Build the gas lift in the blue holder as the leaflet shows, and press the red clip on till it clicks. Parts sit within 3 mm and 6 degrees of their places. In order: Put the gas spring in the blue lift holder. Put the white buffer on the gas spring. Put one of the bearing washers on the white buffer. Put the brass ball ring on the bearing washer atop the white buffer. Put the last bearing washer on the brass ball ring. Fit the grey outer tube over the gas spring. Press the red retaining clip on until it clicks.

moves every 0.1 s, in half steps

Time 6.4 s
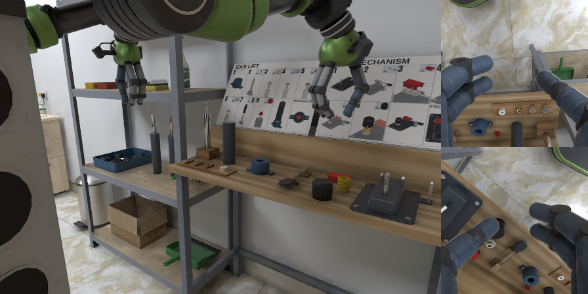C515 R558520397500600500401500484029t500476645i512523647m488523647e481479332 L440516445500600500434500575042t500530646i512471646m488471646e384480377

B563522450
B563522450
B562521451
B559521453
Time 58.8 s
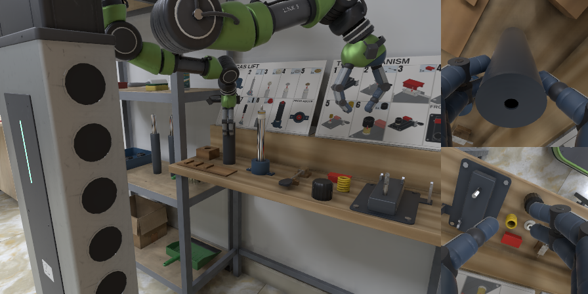C515 R577520415500600500401500516029t500476645i512523647m488523647e483479380 L506553519500600500513500599041t500528644i512470646m488470646e428478464

L504422494
L511398485
L520382471
L529374460498500500500
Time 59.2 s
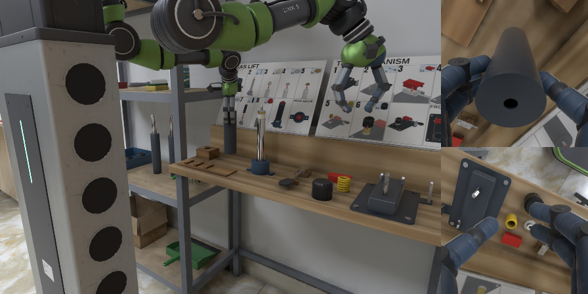C515 R577520415500600500401500516029t500476645i512523647m488523647e483479380 L508540518501600501514499599041t500528644i512470646m488470646e427479463

L535370453
L537370451
L537368449
L535368449498500500500
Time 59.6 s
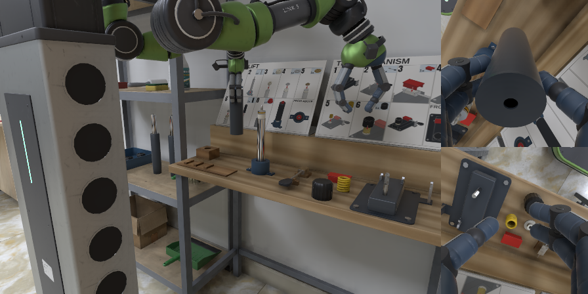C515 R577520415500600500401500516029t500476645i512523647m488523647e483479380 L514520510501600500514500599041t500528644i512470646m488470646e431478463

L536370447
L540374445496500500500
L550384438
L559396432
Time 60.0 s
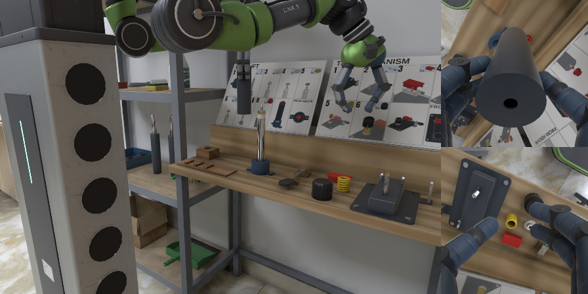C515 R577520415500600500401500516029t500476645i512523647m488523647e483479380 L520501502501600499513501599041t500528644i512470646m488470646e440475464

L563420431
L562446436
L547474451498500502500
L530494468
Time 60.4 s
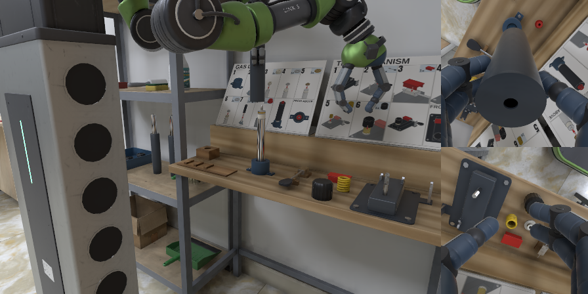C515 R577520414500600500401500516029t500476645i512523647m488523647e483479380 L530491492500600498514502599041t500528644i512470646m488470646e450471462

L515502483498500500500
L504502494
hold
hold
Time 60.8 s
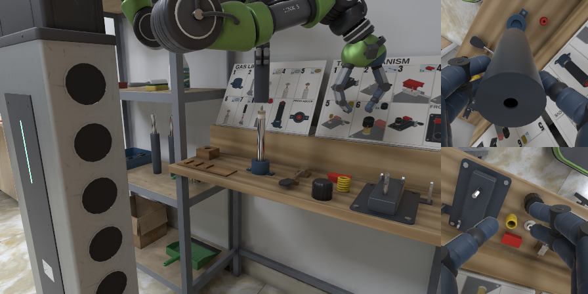C515 R577520414500600500401500516029t500476645i512523647m488523647e483479380 L533492490500600498514502599041t500528644i512470646m488470646e452471462

hold
L498512500502500500500
L500528500
L500540500
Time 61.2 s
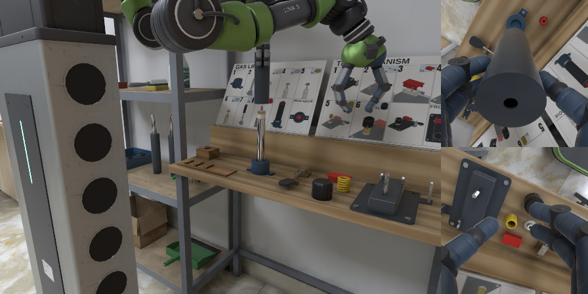C515 R577520414500600500401500516029t500476645i512523647m488523647e483479380 L533494490500600498514502599041t500528644i512470646m488470646e451471462

L498542500502500500500
L496542500
L496540500
L498538500
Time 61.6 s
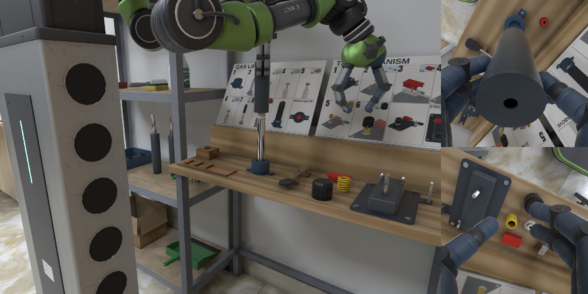C515 R577520414500600500401500516029t500476645i512523647m488523647e483479380 L533501490500600499514501599041t500528644i512470646m488470646e449472461

L498540498
L498546498
L496556498
L496574500
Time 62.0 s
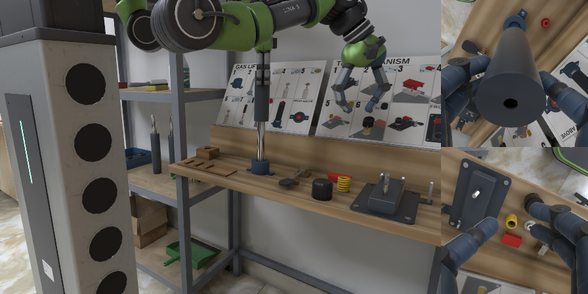C515 R577520414500600500401500516029t500476645i512523647m488523647e483479380 L533508490500600499514501599041t500528644i512470646m488470646e448473461

L496594500
L496606500
L498608500
L498594498
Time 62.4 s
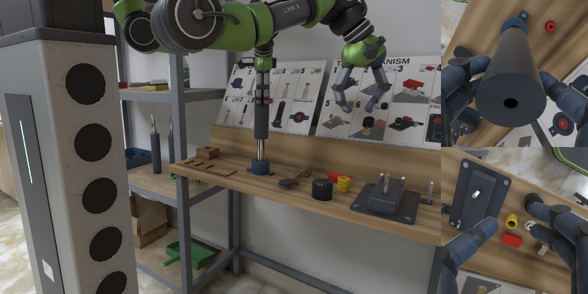C515 R577520414500600500401500516029t500476645i512523647m488523647e483479380 L533524490499600499513501599041t500528644i512470646m488470646e446473461

L496574498
L496552498
L496538500
L498530500
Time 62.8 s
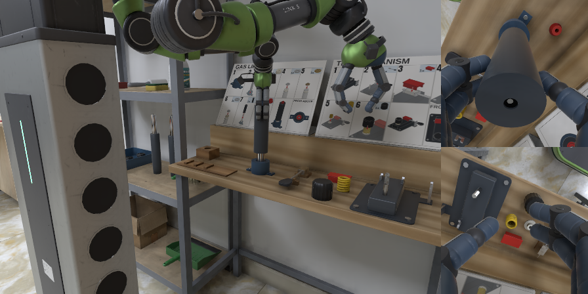C515 R577520414500600500401500516029t500476645i512523647m488523647e483479380 L533535490500600499514501599041t500528644i512470646m488470646e445473461

L498524500
L498516500
hold
hold
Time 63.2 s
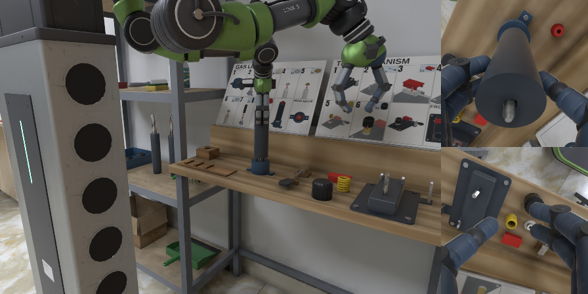C515 R577520414500600500401500516029t500476645i512523647m488523647e483479380 L533539490500600499514501599041t500528644i512470646m488470646e446473461

hold
Lt500485496i500515497m500514497
Lt500495499i500505499m500505499
Lt500501500i500499500m500499500
L496498500t500502500i500498500m500498500
L496496500t500503500i500497500m500497500
L496492500t500504500i500496500m500496500
L496472498t500506500i500495500m500494500
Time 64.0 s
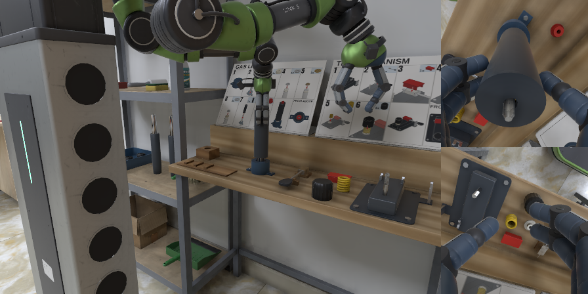C515 R577520414500600500401500516029t500476645i512523647m488523647e483479380 L533538490500600499514501599048t500532644i512466646m488467646e446473461

L498450498t500506501i500497500m500496500
L498434498
R496498502 L494430500
R490500523500502500500 L482440503500502500500
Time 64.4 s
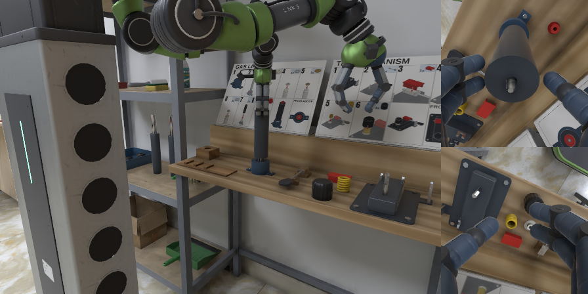C515 R577520414500600500401500516029t500476645i512523647m488523647e483479380 L533530490500600499514501599057t500538645i512464646m488463646e445474461

R483502551500504500500 L463454509500504500500
R472504586500506500500 L431470519500508500500
R464506615500510500500 L402482531500510500500
R459506631500512500500 L380492540502512500500
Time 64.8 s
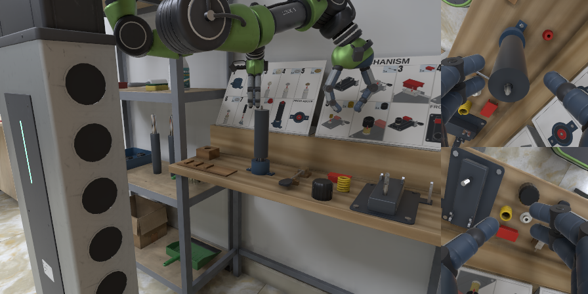C515 R574521425500600500402500518029t500476645i512523647m488523647e487480380 L525524493500600499517501599057t500538645i512464646m488463646e437476461

R457506639500514500500 L369498547502512500500
R458506643502516500500 L365504549502512500500
R460506643502516500500 L365510551500512500500
R460506643502518500500 L365512553502512500500
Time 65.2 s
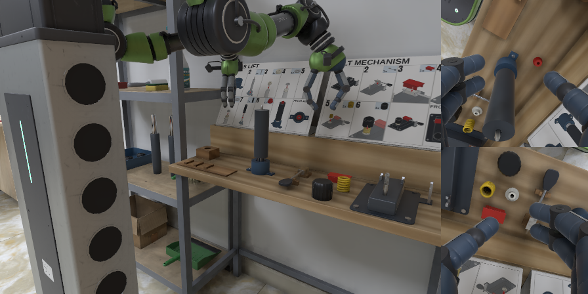C515 R568522448500600500404500526029t500476645i512523647m488523647e496480387 L504525500500600500523500597057t500538645i512464646m488463646e418480458

R460506643502518500500 L369512551502512500500
R458506643500520500500 L377510547502510500500
R456508641500520500500 L389508542502508500500
R450512640502520500500 L412506532500506500500
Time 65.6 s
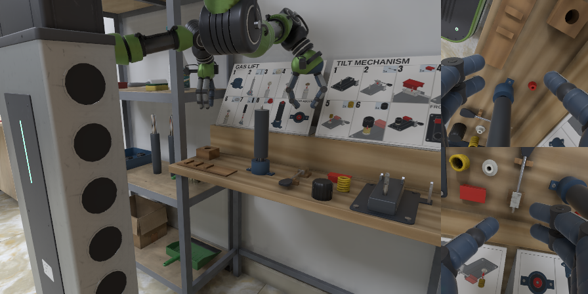C515 R561524470500600499407500536029t500476645i512523647m488523647e504479401 L485526508501600500529500596057t500538645i512464646m488463646e403480452

R443516636502518500500 L437504522
R435522629502518500500 L463502513
R428528623502518500500
R420534616500516502500
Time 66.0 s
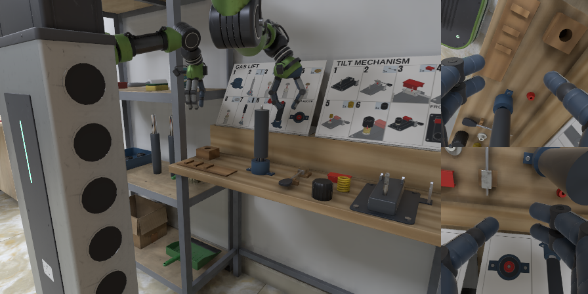C515 R552527491501600500411501546029t500476645i512523647m488523647e507474418 L477527511501600500531500595057t500538645i512464646m488463646e399479448

R413540606500516502500
R410540592500512500500
R415540578502510500500
R430532559
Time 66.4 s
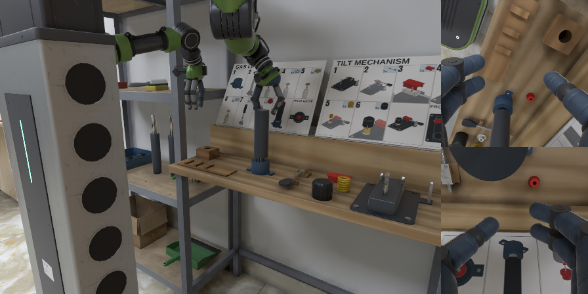C515 R538534508501600499415501552029t500476645i512523647m488523647e506467433 L477527512501600500531500595057t500538645i512464646m488463646e398479448

R449524540502504500500
R469514522
hold
R494500502
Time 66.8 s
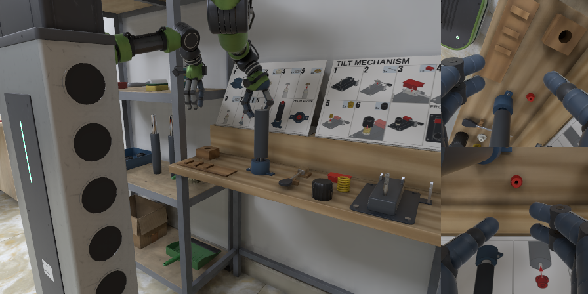C515 R532537513501600500416501554029t500476645i512523647m488523647e504464439 L477527512501600500531500595057t500538645i512464646m488463646e398479448

hold
hold
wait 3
R502498496
hold
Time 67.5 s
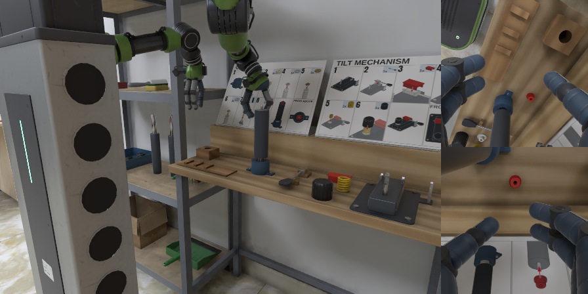C515 R532537513501600500416500554029t500476645i512523647m488523647e504464439 L477527512501600500531500595057t500538645i512464646m488463646e398479448

hold
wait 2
R500502498 L500502498
R500512498e502508504 L500512498e500512500
R500526498e502524504 L500526498e500526500
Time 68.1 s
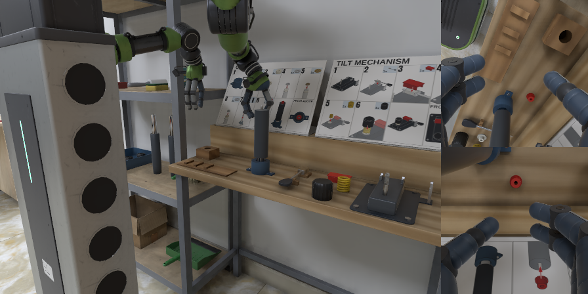C515 R532538513501600500416500554029t500476645i512523647m488523647e504464439 L477528512501600500531500595057t500538645i512464646m488463646e399479448

R500542498e502540504 L500542498e500542500
R500556498e502548504 L500556498e500552500
R500562498e502552506 L500562498e500556500
R500564498e502554504 L500564498e500556500
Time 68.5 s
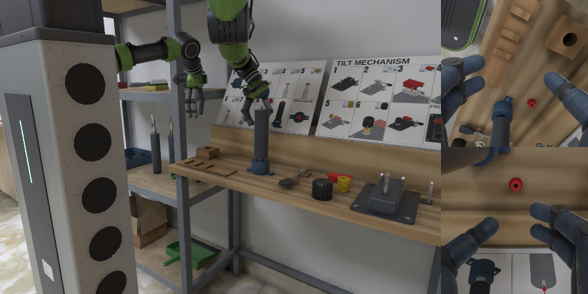C515 R532546513501600500416500554029t500476645i512523647m488523647e504471439 L477536512501600500531500595057t500538645i512464646m488463646e398487448

R500560498e502554504 L500560496e500556500
R500554498e502554502 L498556496e500556500
R500552498e502554502 L498554496e500556500
R500552498e502554502 L500554498e500556500
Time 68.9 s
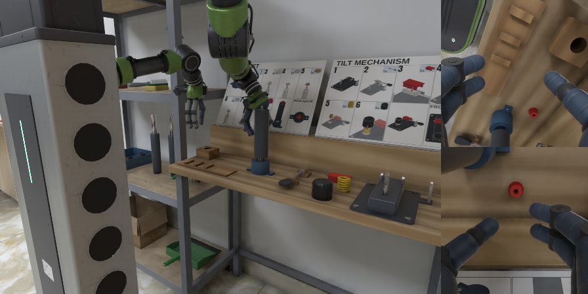C515 R532555513501600500416500554029t500476645i512523647m488523647e504480439 L477545511501600500531500595057t500538645i512464646m488463646e398495448

R500554496e502554502 L500554498e502556502
R500554498e502554502 L500552498e502556502
R500554498e502554502 L500554498e502556500
R500554498e502554502 L500552498e502556500
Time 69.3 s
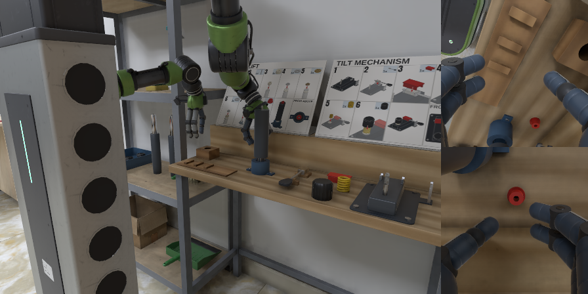C515 R532564513501600500416500554029t500476645i512523647m488523647e504488439 L477554511501600500531500595057t500538645i512464646m488463646e398504448

R500552498e502554502 L500552498e502556500
R500552498e502556502 L500552498e502556500
R500544498e502558500 L500546498e502558502
R500534498e500550498 L500534498e502548502
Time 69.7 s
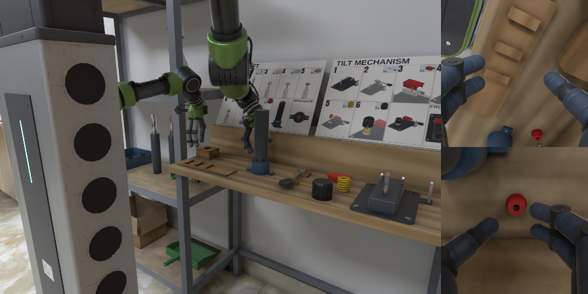C515 R532572513501600500416500554029t500476645i512523647m488523647e504497439 L477562511501600500531500595057t500538645i512464646m488463646e398513448

hold
hold
hold
hold
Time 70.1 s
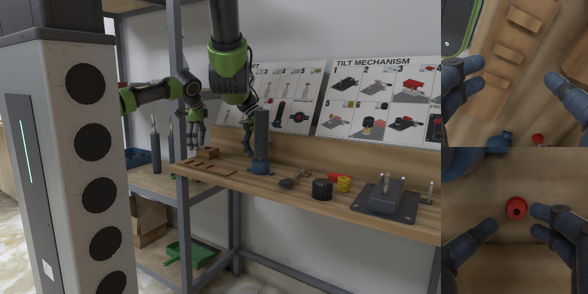C515 R532575513501600500416500554029t500476645i512523647m488523647e504501439 L477564511501600500531500595057t500538645i512464646m488463646e398517448

R500516496500502502500
R502532496
R502540496
R500538496t500503500i500496500m500496500
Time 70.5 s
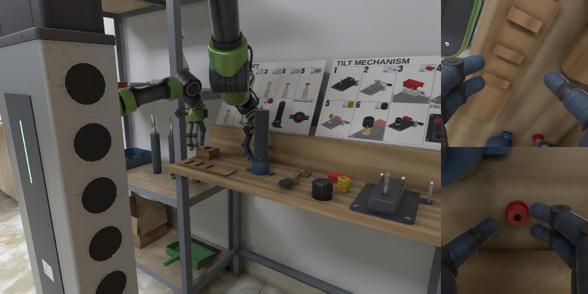C515 R532578513500600500416500555029t500476645i512523647m488523647e504501440 L477565511501600500531500595057t500538645i512464646m488463646e398517448

R500526498t500511500i500489500m500489500
R500516498t500503499i500497499m500497499
Rt500501500i500497500m500497500
R500504498t500504500i500499500m500499500
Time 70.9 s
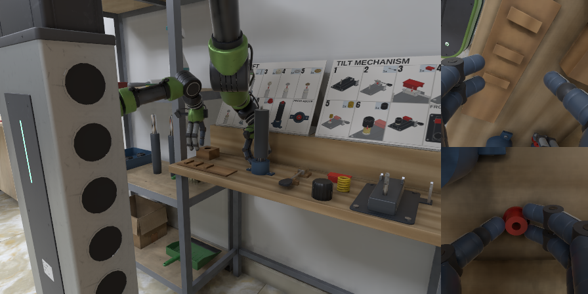C515 R532582513500600500416500555018t500481645i512517646m488517646e505500441 L477565511501600500531500595057t500538645i512464646m488463646e398517448

Rt500506499i500495499m500495499
R500504498
Ri500495499m500495499
hold
Rt500504499
R500504496
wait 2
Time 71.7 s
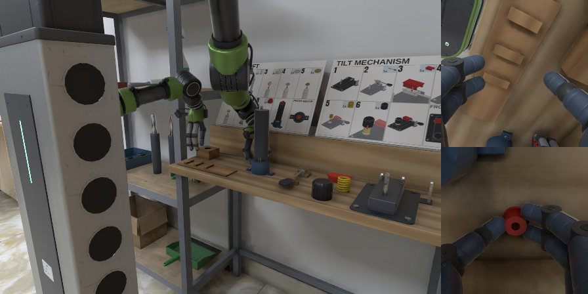C515 R532582513500600500416500555014t500484645i512515646m488514646e505500441 L477565511501600500531500595057t500538645i512464646m488463646e399517448

R500480496500498500500
R498450498500494500500
R490412503500486502500
R482382507500474502500t500506498i500495498m500495498
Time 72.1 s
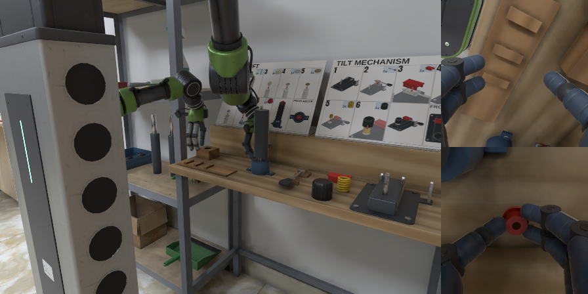C515 R532574513499600500414499551013t500484645i512514646m488514647e504501439 L477565512501600500531500595057t500538645i512464646m488463646e399517448

R476366506500464502500
R476358504500456502500t500508498i500494498m500493498
R483360493500452504500
R493362482500450504500t500509496i500492497m500492497
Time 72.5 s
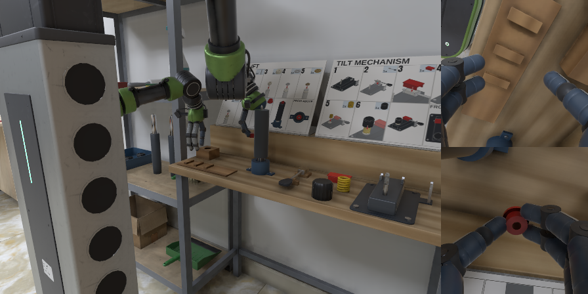C515 R528552514498600500405498530012t500485645i512514647m488514647e502504434 L477565511501600500531500595057t500538645i512464646m488463646e398517448

R504368466500448504500t500510496i500491497m500490496
R511372453500448504500t500511496i500490497
R518380441500448504500t500511496i500489496m500489496
R521388430500448504500m500488495
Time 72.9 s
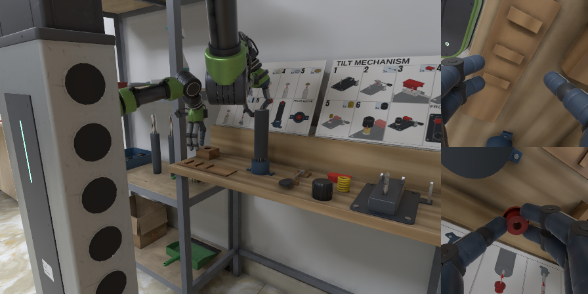C515 R530532507495600500400495502012t500485645i512514647m488514647e502507429 L477565511501600500531500595057t500538645i512464646m488463646e399517448

R523404420500448502500t500512495i500488495m500487495
R522420416500448502500
R516446419498452502500
R511468429498458502500
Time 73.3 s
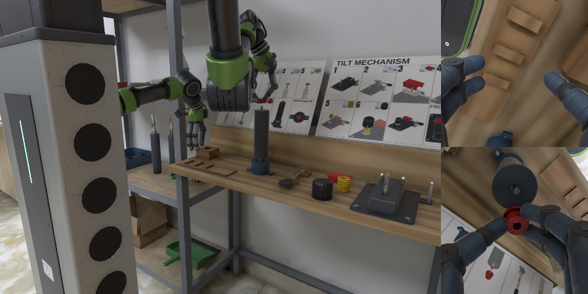C515 R533520495494600499403494475011t500486644i512514647m488514647e504511422 L477565511501600500531500595057t500538645i512464646m488463646e399517448

R505490450498468502500
R502504468500478502500
hold
hold
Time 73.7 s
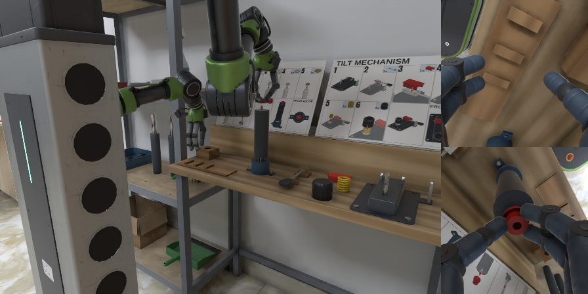C515 R534521490493600498407493463011t500486644i512514647m488514647e504513416 L477565511501600500531500595057t500538645i512464646m488463646e399517448

R498500498500498500500
R498500498
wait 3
R500504500
R500508500
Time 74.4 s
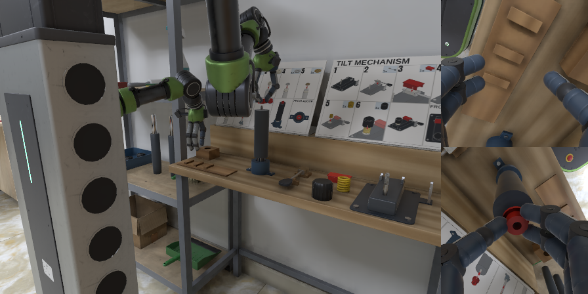C515 R533521490493600498407493463011t500486644i512514647m488514647e503513416 L477565511501600500531500595057t500538645i512464646m488463646e399517448

R498512500
R498514500
R498514498
R500514498
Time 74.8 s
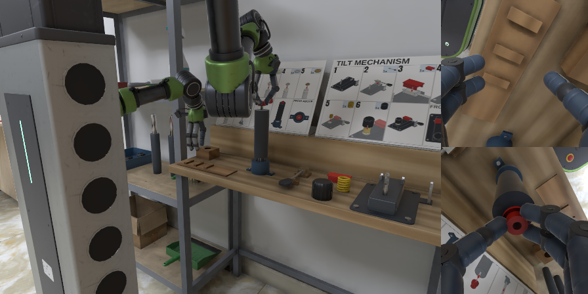C515 R533523490493600497407493463011t500486644i512514647m488514647e503513415 L477565511501600500531500595057t500538645i512464646m488463646e399517448

R500514498
R500514498
R498514498
R498514498i500487494m500486494
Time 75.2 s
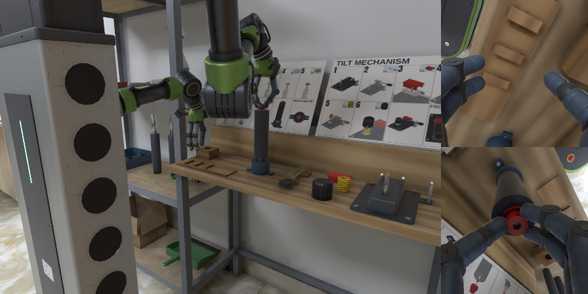C515 R533525490493600497407493463011t500486644i512514647m488514647e503513413 L477565511501600500531500595057t500538645i512464646m488463646e399517448

R498514498
R500516498
R500520498
R500524498
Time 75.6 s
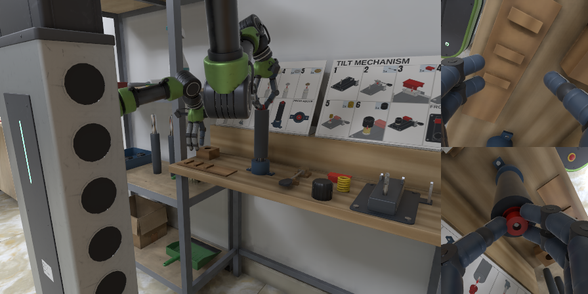C515 R533526490493600498407493463011t500486644i512514646m488514647e503514413 L477565511501600500531500595057t500538645i512464646m488463646e399517448

R500528498
R500500498t500513495i500488496m500488495
hold
hold
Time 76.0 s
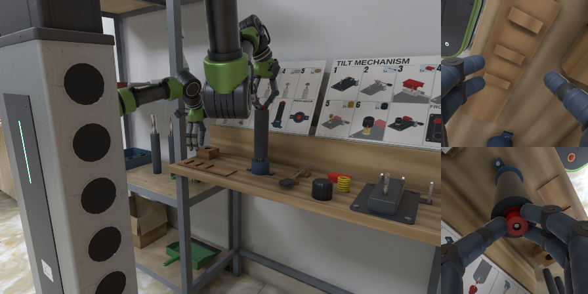C515 R533526490493600498407493463012t500486644i512514646m488514646e503514413 L477565511501600500531500595057t500538645i512464646m488463646e399517448

hold
hold
hold
R498496498
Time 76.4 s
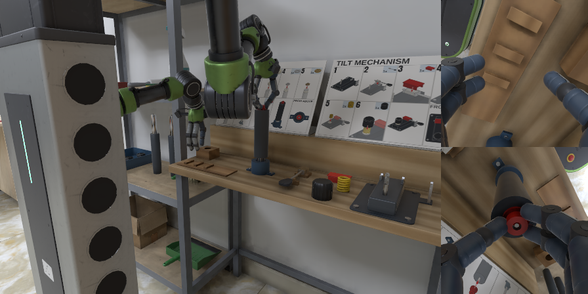C515 R533526490493600497407492463012t500486644i512514646m488514647e503514413 L477565511501600500531500595057t500538645i512464646m488463646e399517448

R500494498
hold
hold
R498494498
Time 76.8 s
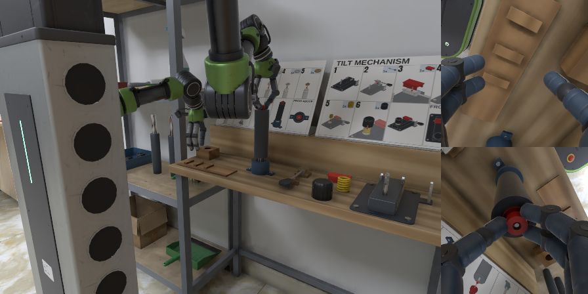C515 R534526490493600497407492463012t500486644i512514646m488514647e503514413 L477565511501600500531500595057t500538645i512464646m488463646e399517448

hold
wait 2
R500496498t500510497i500490497m500491497
Rt500503499i500497499m500497499
Rt500499500i500501500m500501500
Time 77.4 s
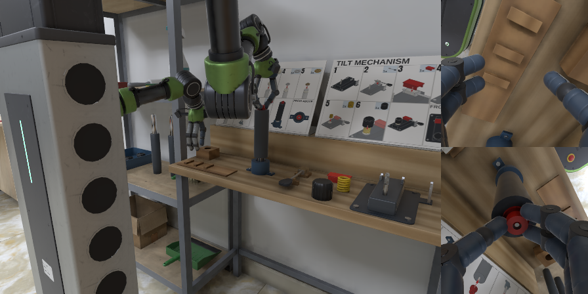C515 R533526490493600498407493463012t500485645i512514647m488515647e503514413 L477565511501600500531500595057t500538645i512464646m488463646e398517448

Rt500498500i500502500m500502500
R500496498t500497500i500504500m500504500
R498492498t500501500i500500499m500500499
R498480498t500496500i500505500m500505500
